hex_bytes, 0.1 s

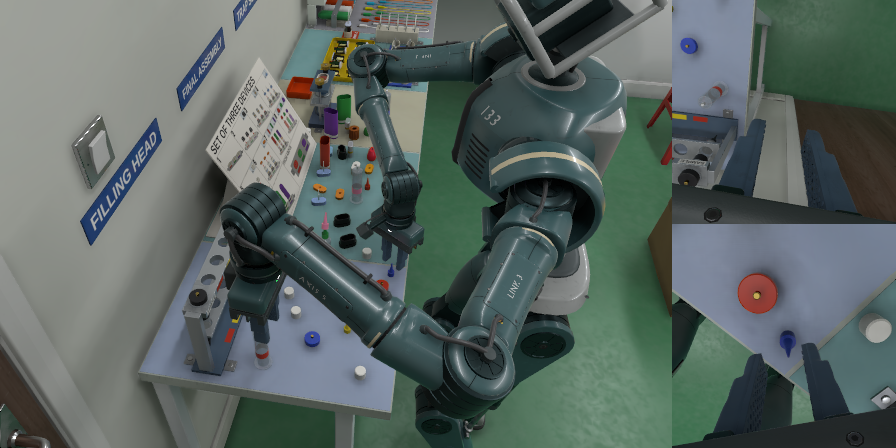R 131 938 880, 0 100 0, -71 0 70, 29. L -97 666 501, 0 100 0, -26 0 -97, 30. Base. Camera 991, 0 69 73, 100 0 0

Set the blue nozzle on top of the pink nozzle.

80080D860800800800BBD800800800800800800B9B800800800
